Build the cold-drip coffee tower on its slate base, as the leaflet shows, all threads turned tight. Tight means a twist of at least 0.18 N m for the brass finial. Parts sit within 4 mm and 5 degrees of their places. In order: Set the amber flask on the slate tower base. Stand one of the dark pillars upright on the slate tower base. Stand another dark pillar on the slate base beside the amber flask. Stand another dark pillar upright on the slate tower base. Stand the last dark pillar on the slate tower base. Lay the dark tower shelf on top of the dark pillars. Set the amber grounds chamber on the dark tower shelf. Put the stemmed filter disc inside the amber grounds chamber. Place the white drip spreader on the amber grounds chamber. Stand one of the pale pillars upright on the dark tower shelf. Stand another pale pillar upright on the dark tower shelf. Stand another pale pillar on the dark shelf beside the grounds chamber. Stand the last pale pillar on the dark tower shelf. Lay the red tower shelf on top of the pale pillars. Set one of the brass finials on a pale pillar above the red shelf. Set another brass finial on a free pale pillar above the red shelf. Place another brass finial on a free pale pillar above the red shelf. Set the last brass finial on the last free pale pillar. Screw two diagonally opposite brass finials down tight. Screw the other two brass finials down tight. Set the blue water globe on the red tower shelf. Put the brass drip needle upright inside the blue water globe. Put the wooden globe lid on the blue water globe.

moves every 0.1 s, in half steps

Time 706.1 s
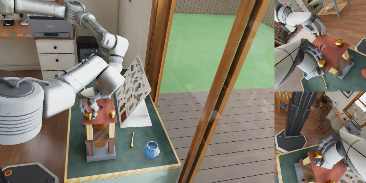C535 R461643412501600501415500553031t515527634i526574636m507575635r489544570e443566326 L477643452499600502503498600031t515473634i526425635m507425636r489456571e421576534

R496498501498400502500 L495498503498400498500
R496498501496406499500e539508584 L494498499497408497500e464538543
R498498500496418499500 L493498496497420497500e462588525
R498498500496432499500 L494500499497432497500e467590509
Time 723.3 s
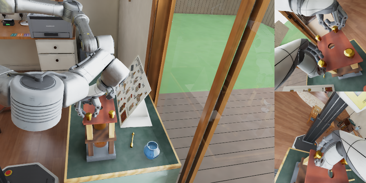C535 R461643412500600500401500511030t515527634i526574635m507574635r489543571e449570339 L477644452500600500459500591031t515473634i526426635m507426635r489456571e415576544

R498500502498500500500t500502500i500497500m500498500 L497496503500500500500t500497500i500504500m500504500
Rt500503500i500495500m500496500 L499496504t501496500i500505500m500505500
R498498502 Lt501496500i500505500m500505500
Rt500503501i500495500m500496501 Lt501496500i500505500m500506500
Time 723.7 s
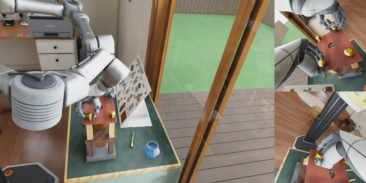C535 R461644412500600499401500511024t515530634i526570635m507571635r489543571e449570339 L477643452500600500459500591023t515470634i526430636m507430636r489456571e415576544

Ri500495500m500496501 Lt500501500i499501500m500506500
Rt500501500i499500500m500495500 Lt500494499i499503499m499503499
Rt500499500m500497500 Lt502480494i498509497m499508496r500500498
R498500502500498500500t501515496i499492498m500494497r500500499 L496498501500498500500t503473491i498512496m499510494r500500497
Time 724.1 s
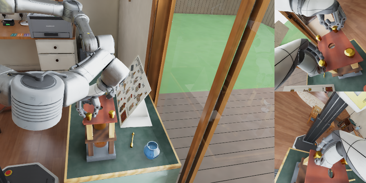C535 R461643412500600500401500511023t515529635i525569636m507567636r489543571e449570339 L477643452500600500459500591020t515469634i525432635m507433636r489456571e415576544

R498498502t503526492i498486496m500490495r500500497 L496498499t502475491r500500497
R498496502500496500500t502524492i498488496 L496496499500496500500t502475492i498513496m500512495r500500497
R496496499500484500500t502526491i498487495m499489495r500500497 L496494499500482500500t502475491i498514495r500500497
R496494501500468500500t503527490i498485495r500500497 L496494499500468500500t502474491r500500497
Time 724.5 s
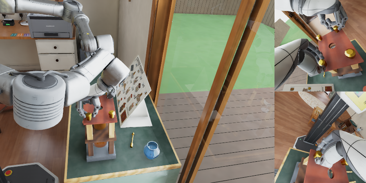C535 R461644412500600500400500505018t516532634i526568635m507567635r489543568e449570340 L477643452500600500454500589019t516468634i526432635m507433635r489456566e414577544

R496494501500460500500t503530489i498484495m499487494r500500497e513496534 L496496499500460500500t502473490m499513494r500499497
R498496502500460500500t503533487i497482494m500485493r500501497 L496498501500460498500t502473490r500499497
R496498501500474500500t504534486i496481493r500501497 L496500499500474498500t503469488i498516495m499514493r500499497
R496500501t503527490i497485495m500488495r500501497 L496502499t503466486i497518494m499516492r500499497
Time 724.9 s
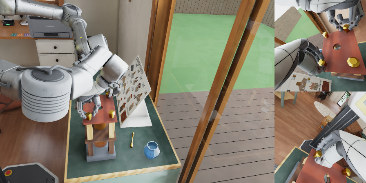C535 R461643412500600500402500480018t516533634i526568636m507566635r489544564e451570345 L477643452500600500433500574018t516467634i526432635m507433635r489455562e412583545

Rt502524491i497486495m499490495r500501497 Lt503466486
R498500500t502524491 Lt503466486r500499499
Rt502524491r500501499 Lt503466486m500515493r500499499
Rt502524491r500502499 Lt503466486
Rt502524492m500490496 Lt503466486
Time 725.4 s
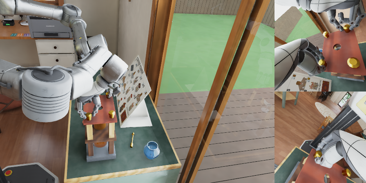C535 R461644412500600500402500480018t516533634i526568636m506566635r489546560e451570346 L477643452500600500433500574018t516467634i526433635m506434635r489454560e412583545

R496500499t502524492 L498500500t503466486
R497502497500502500500t502524492 L496502499500502500500t503466486
R497506497t502524492 L496506499500504500500t502466485
R496506499500506500500t503528490i497484495m500489495 L496508499500506500500t502466485
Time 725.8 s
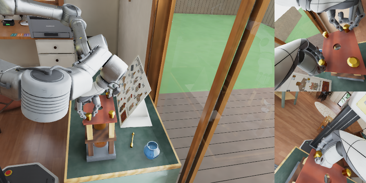C535 R460644412500600500402500481018t516532634i526567635m506566635r489547560e451570345 L477644452500600500434500575018t516467634i526433635m507434635r489454560e412583545

R498506500500518500500t503531488i497483494m500487495 L498508500500518500500t502466486
R498506498500532500500t504534486i497481493m500486494 L498506500500532500500t502467486
R498506498500548500500t503534486 L498508500502550502500t502467486
R498506498500562500500t503534486e482500457 L498508500502562502500t502467486
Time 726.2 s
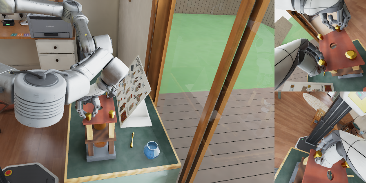C535 R460644412500600499400500507017t516533634i527567635m507566635r489547560e450570341 L477644452500600500457500590018t516467634i526433635m506434635r489454560e415577544

R499506496500568500500t503534486 L498508500500568500500t502467486
R497506497500568500500t504534486 L496506499500570500500t502467486
R497506497502568500500t504534486 L496506501502572502500t502467486
R498506498502568500500t504534486e472498449 L496506499502572502500t502467486
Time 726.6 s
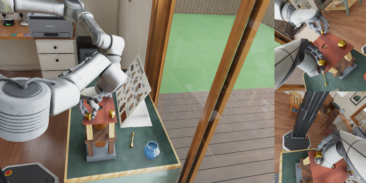C535 R461644412500600500415501553017t516533634i527567635m507566635r489547560e445570331 L477644452500600500505500600018t516467634i526433635m506434635r489454560e419574537

R497506497500568500500t504534486 L496506499500572502500t502467486i497518493
R497506497500568500500t504534486 L496506499500570500500t501467486
R497506497502570500500t504534486e468488450 L496506501500570500500t501467486
R497506497502568500500t504534486 L496506501502570500500t501467486
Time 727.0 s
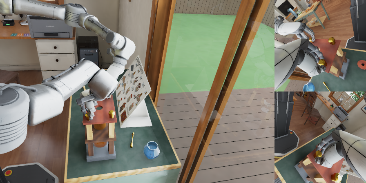C535 R461644412500600499449501586017t516533634i527567635m507566635r489547560e439567320 L477644452501600499552500585018t516467634i526433635m506434635r489454560e425576525

R497506497500564500500t504534486 L496506501502568500500t501467486
R496506499500558500500t504534486 L496506501502560500500t501467486
R496506499500542500500t504534486 L496506501502544502500t501467486m500514494
R494506499502528500500t504534486 L496506501502528500500t501467486
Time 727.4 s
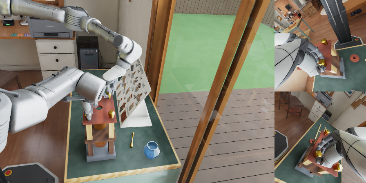C535 R461644412500600499481501598017t516533634i528567635m507566635r489547560e434564314 L477644452500600500579500561017t516467634i526432635m507434635r489454560e429577512

R496506499500520500500t504534485i495481492 L495506503502520500500t501467486e507496467
R496506499500518500500t504534485 L495506503500518500500t501467486
R498506500500518500500t504533486 L495506503500518500500t501467486
R496506499500518500500t504533486 L495506503500520500500t500467486
